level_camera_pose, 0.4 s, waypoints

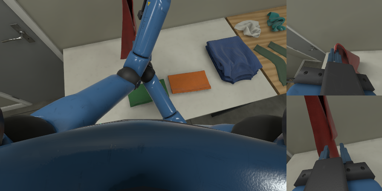R -28 548 519, -21 14 97, 98 0 21, 37. L -71 319 595, -61 39 69, 73 62 30, 3. Base. Head 0 69. Camera 1653, 0 93 36, 100 0 0
R493637380479514597598500521037 L482580399439539569573562530003 B500500500 E500500

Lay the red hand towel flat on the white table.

R490635387489509599599500512037
